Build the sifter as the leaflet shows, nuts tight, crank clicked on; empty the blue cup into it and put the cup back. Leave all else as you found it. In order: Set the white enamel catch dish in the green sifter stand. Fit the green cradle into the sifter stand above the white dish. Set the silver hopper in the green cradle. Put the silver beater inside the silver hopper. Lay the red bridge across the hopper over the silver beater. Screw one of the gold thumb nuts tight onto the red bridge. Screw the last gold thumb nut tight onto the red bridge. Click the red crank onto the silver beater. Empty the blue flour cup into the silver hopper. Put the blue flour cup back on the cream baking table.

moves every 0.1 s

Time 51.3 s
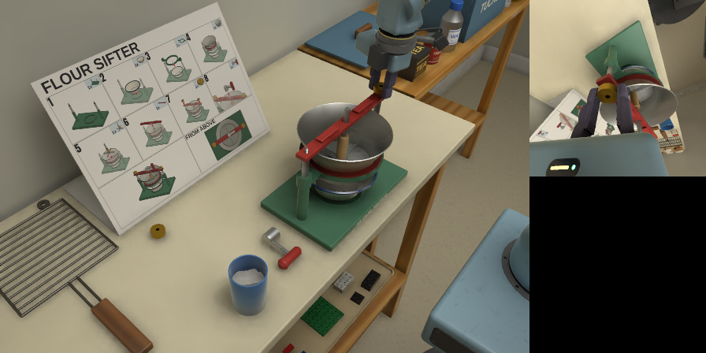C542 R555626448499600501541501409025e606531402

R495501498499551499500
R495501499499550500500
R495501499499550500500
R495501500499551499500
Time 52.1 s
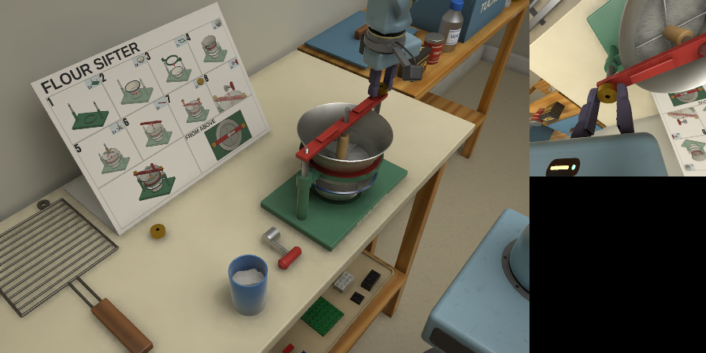C542 R551626450499600501411500455025e601531401

R498501503499553500500
R499501504499554500500
R500501504499554500500
R501501504499555500500
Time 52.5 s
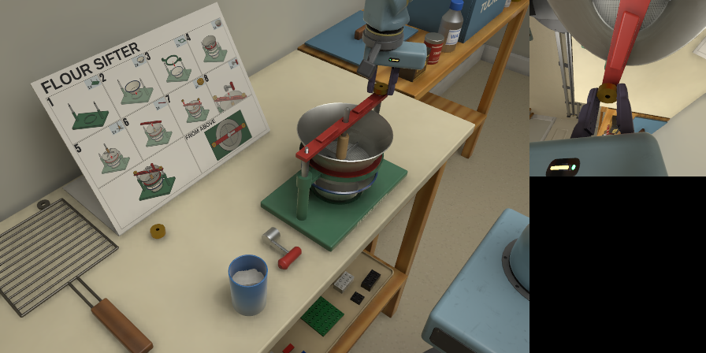C542 R551626452500600501405500533025e598532401

R502501503499554501500
R503501503499555501500
R504501502499555500500
R504501501500555500500
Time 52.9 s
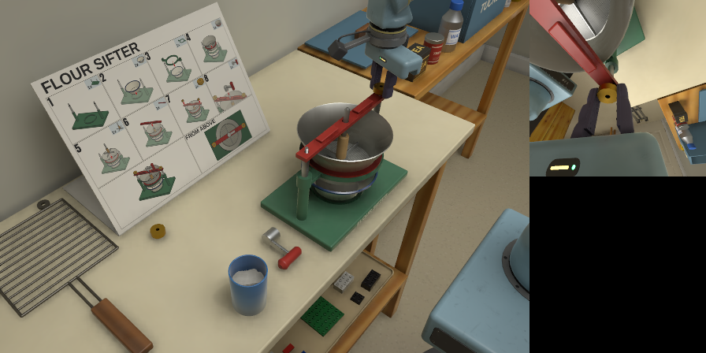C542 R553626454500600500459500591025e597532400

R504501500500553500500
R504501499500554500500
R504501498500553501500
R504501497500547501500
